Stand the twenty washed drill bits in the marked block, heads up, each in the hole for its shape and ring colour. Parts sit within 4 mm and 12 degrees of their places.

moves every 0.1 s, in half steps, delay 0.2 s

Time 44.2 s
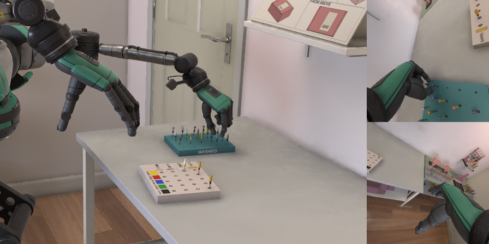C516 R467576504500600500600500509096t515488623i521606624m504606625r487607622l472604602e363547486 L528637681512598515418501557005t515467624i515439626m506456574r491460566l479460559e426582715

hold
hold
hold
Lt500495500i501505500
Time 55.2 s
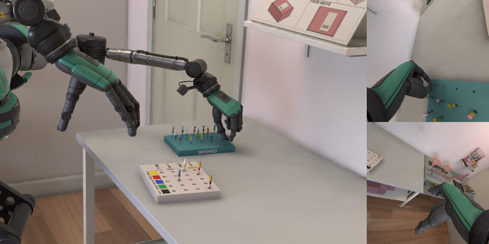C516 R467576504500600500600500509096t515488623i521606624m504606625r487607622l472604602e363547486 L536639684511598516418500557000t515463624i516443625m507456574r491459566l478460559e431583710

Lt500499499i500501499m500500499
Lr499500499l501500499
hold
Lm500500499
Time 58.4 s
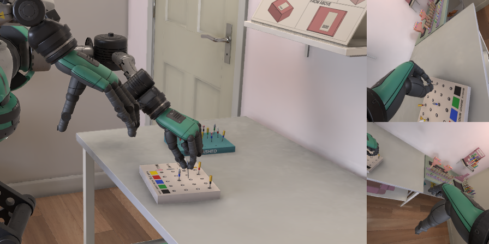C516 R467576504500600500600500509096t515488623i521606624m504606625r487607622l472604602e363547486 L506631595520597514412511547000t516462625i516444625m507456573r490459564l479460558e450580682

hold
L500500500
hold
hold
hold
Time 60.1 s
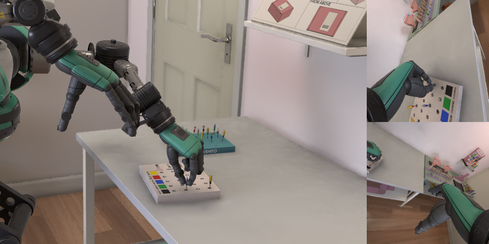C516 R467576504500600500600500509096t515488623i521606624m504606625r487607622l472604602e363547486 L507638595511598518412501547000t516462625i516444625m507456573r490459564l479460558e452582678

L500500500
Li500501500
Lt500501500i500499500
Lt500502500i500498500
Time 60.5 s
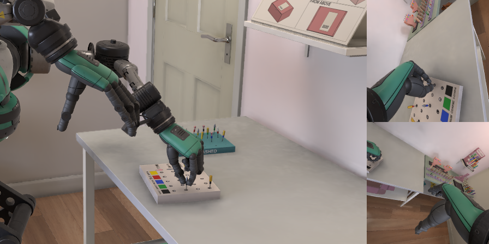C516 R467576504500600500600500509096t515488623i521606624m504606625r487607622l472604602e363547486 L507638595511598518412501547000t516462625i516444625m507456573r490459564l479460558e452582678

Lt500503500i500498500
Lt500504500i499497500
Lt500504500m500500501r500500501l500500501
Li500497500
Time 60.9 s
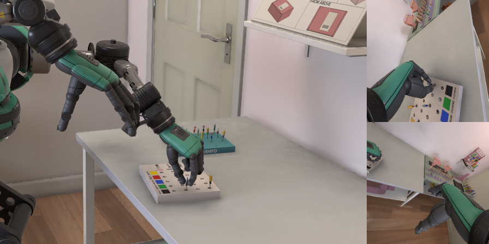C516 R467576504500600500600500509096t515488623i521606624m504606625r487607622l472604602e363547486 L507638595511598518412501547000t516464625i516442625m507456573r490459564l479460558e452582678

L498496500i500498500
L498482500r500500501
L499466504e499478504
L498454525e492472524
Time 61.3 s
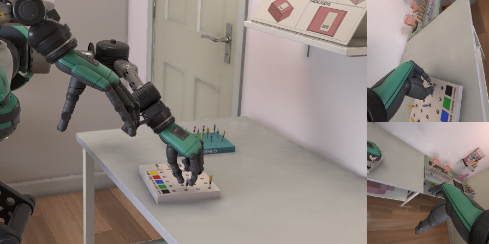C516 R467576504500600500600500509096t515488623i521606624m504606625r487607622l472604602e363547486 L506637595511598518412501547004t515467624i516440625m507456574r490460566l479460559e452582678

L497450551500502500500e484474547
L498466582e472484572
L498484602500504502500e460494584
L497494610500504502500e449498590
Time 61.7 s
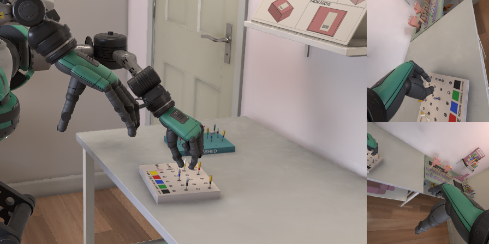C516 R467576504500600500600500509096t515488623i521606624m504606625r487607622l472604602e363547486 L506628605511598518412501548004t515467624i516440625m507456574r490460566l479460559e448577687

L495498611500504502500e442500587
L493500609500504502500e437502582
L495500609500506502500e434502575
L495500609498506502500e431500567
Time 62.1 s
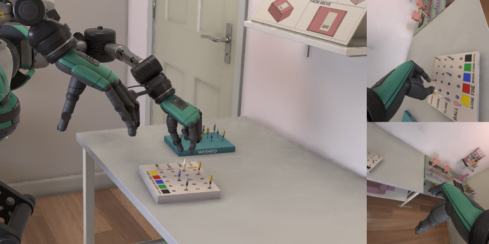C516 R467576504500600500600500509096t515488623i521606624m504606625r487607622l472604602e363547486 L505627627511598517414501551004t515467624i516440625m507456574r490460566l479460559e437577705

L495500611498506502500
L495500611
L495500611500504502500
L495500609500504502500
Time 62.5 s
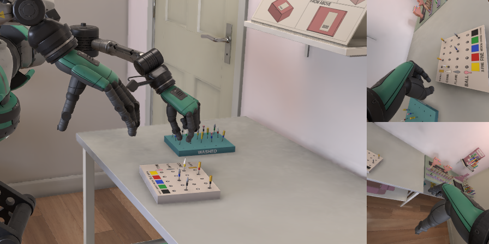C516 R467576504500600500600500509096t515488623i521606624m504606625r487607622l472604602e363547486 L504627650510598516416500554004t515467624i516440625m507456574r490460566l479460559e422577718

L497500608500504502500
L497506600500504500500
L497512586
L496520556
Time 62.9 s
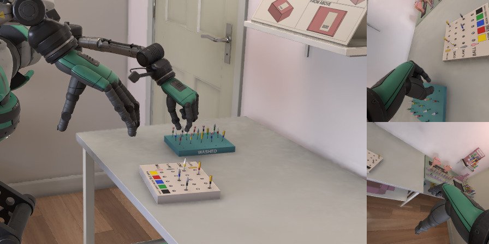C516 R467576504500600500600500509096t515488623i521606624m504606625r487607622l472604602e363547486 L503628672510598515418500557004t515467624i516440625m507456574r490460566l479460559e408578725

L499520527
L500516510e498496500
hold
hold
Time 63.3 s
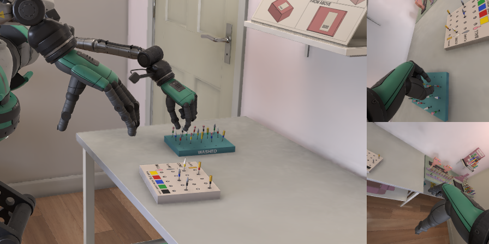C516 R467576504500600500600500509096t515488623i521606624m504606625r487607622l472604602e363547486 L502632680510598515418500557004t515467624i516440625m507456574r490460566l479460559e404579727

hold
hold
L497506496500502502500
L497514494
L497524494502500502500
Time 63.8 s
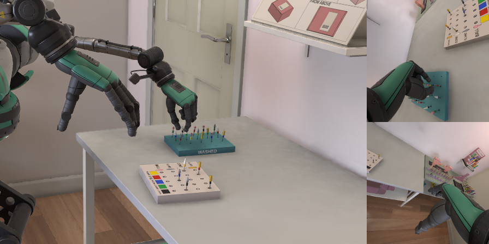C516 R467576504500600500600500509096t515488623i521606624m504606625r487607622l472604602e363547486 L502632680510598515418499557004t515467624i516440625m507456574r490460566l479460559e404578727

L498528498
L498526500
L498520500
L498510500
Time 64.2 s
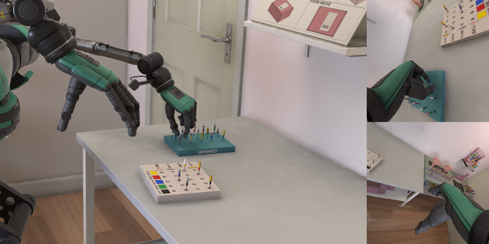C516 R467576504500600500600500509096t515488623i521606624m504606625r487607622l472604602e363547486 L501638679509598516418498557004t515467624i516440625m507456574r490460566l479460559e405580726

hold
hold
Lt500497500i500501501
Lt500495500i500503501
Lt499495500i500504500
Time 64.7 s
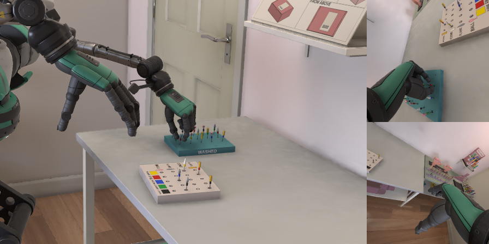C516 R467576504500600500600500509096t515488623i521606624m504606625r487607622l472604602e363547486 L501639680509598516418498557004t515467624i516439625m507456574r490460566l479460559e405580726

Lt500495500i501507500
Lt500495500i501507500
Lt500495500i501506500
L500500500t500499499i500503498
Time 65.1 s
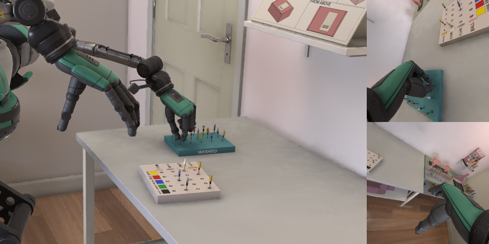C516 R467576504500600500600500509096t515488623i521606624m504606625r487607622l472604602e363547486 L501639680509598516418498557000t515462625i516444627m507456574r490460566l479460559e405580726

Lt500499499i500502499r500500499l500500499
Lm500500499
hold
hold
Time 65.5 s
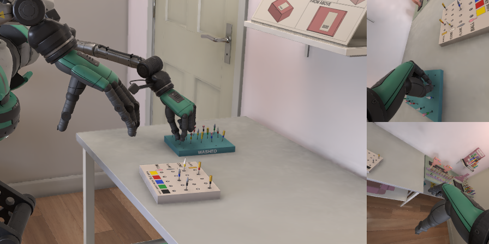C516 R467576504500600500600500509096t515488623i521606624m504606625r487607622l472604602e363547486 L501639680509598516418498557000t515462625i516446626m507456574r490460565l478460559e405580726

Lt500499500i500501500
Lt501500500i500499500m500500501
Lt500501500
Lt500502500i500498500
